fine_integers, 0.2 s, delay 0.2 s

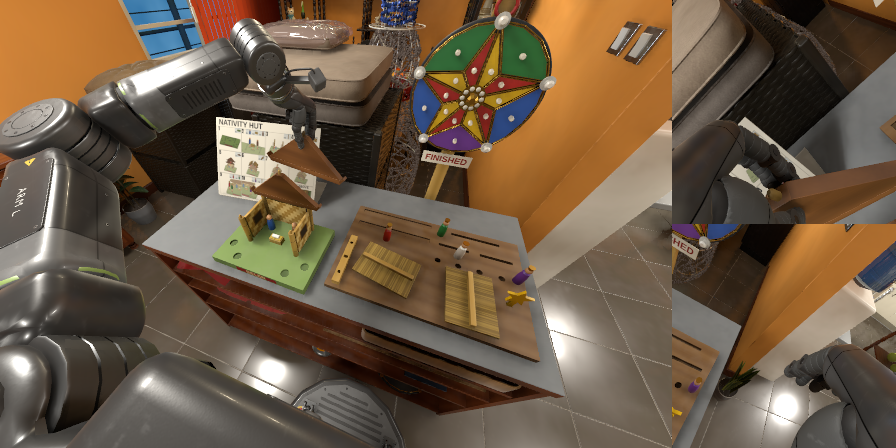R 382 -397 461, 0 0 -100, 98 -17 0, 96, tips 15 -12 123, 21 106 124, 4 106 125, -13 107 122, -28 104 102. L 561 293 332, -2 6 -100, -100 8 2, 11, tips 15 -33 125, 25 -58 126, 6 -59 125, -10 -43 56, -22 -42 51. Base. Head 20 46. Camera 74 27 607, 64 24 -73, 34 -94 -1
38210,-39738,46096,24056,20183,26,9600,1494,-1202,12307,2111,10565,12424,395,10633,12532,-1255,10668,12163,-2815,10436,10223,56145,29347,33247,-21055,22921,863,1075,1531,-3286,12458,2455,-5800,12619,614,-5922,12529,-971,-4271,5587,-2193,-4173,5070,0,0,0,3494,8042

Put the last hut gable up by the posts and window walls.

38226,-39705,46102,24049,20177,13,9600,1492,-1200,12307,2113,10562,12425,393,10631,12533,-1256,10666,12164,-2816,10434,10224,48364,33743,32719,-22003,23101,1287,0,1875,-5293,11754,2201,-4660,12201,598,-5148,12122,-981,-4292,5583,-2159,-4175,5060,1,10,2,3478,8031
